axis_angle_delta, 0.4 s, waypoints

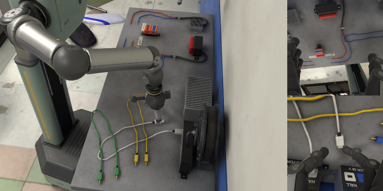R 573 -173 916, 9 5 -99, -47 88 0, 26, tips 0 -22 144, 23 103 129, 0 22 146, -23 103 128. L 519 327 1192, 0 0 -100, 0 -100 0, 126, tips 0 76 145, 23 -74 147, 0 -74 147, -23 -74 147. Base. Camera 797 -948 1899, -23 64 -73, 94 35 1

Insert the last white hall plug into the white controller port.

right position: -1.8 0.8 -1.4; rotation: -0.26 0.02 0.97 2.8; gripper: 2.7; thumb: 0.0 -0.2 0.1; index: 0.0 0.1 0.0; middle: 0.0 0.1 0.0; ring: 0.0 0.0 0.0
left position: 0.1 0.0 0.0
base: 0.0 0.0 0.0
